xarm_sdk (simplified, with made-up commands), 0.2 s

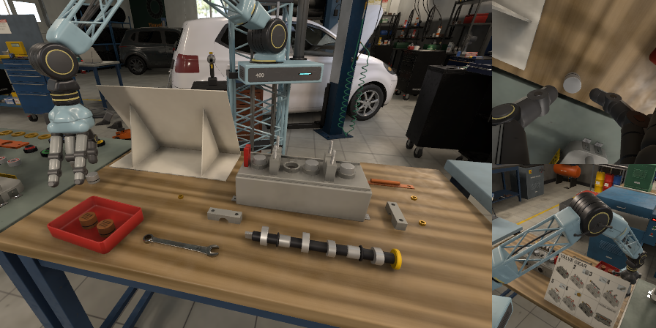R 521 -660 67, 1 -2 -100, 100 0 1, 47, tips 0 -37 175, 30 125 157, 0 34 178, -30 121 160. Base. Camera 1221 -312 394, -87 16 -47, 18 98 0
arm.set_servo_cartesian([520.7, -659.7, 67.0, 179.6, 0.9, 89.8])
arm.set_gripper_position(264)
arm.move_thumb(0.0, -36.6, 175.3)
arm.move_index(30.3, 124.5, 157.1)
arm.move_middle(0.0, 34.0, 177.9)
arm.move_ring(-30.3, 121.0, 160.3)
base.move(0.0, 0.0, 0.0)

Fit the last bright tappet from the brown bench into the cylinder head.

arm.set_servo_cartesian([518.7, -659.0, 54.7, 179.6, 0.9, 89.8])
arm.move_thumb(0.0, -36.7, 175.2)
arm.move_index(30.3, 124.7, 157.4)
arm.move_middle(0.0, 35.1, 177.7)
arm.move_ring(-30.3, 124.7, 156.7)
base.move(0.3, 0.0, 0.0)
